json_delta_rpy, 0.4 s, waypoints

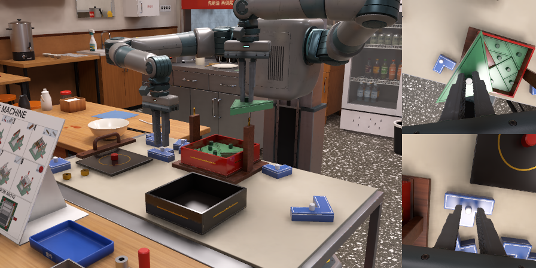R 528 -169 67, -1 0 -100, 0 -100 0, 27. L 472 139 253, 0 0 -100, 40 -92 0, 13. Base. Camera 1533 827 517, -74 -61 -29, -63 78 -1

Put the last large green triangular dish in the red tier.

{"right": {"position": {"x": -0.2, "y": -0.2, "z": 0.0}}, "left": {"position": {"x": 1.1, "y": -40.3, "z": -87.1}, "rotation": {"roll": -0.3, "pitch": -0.3, "yaw": 15.6}, "grip": 0.00}}
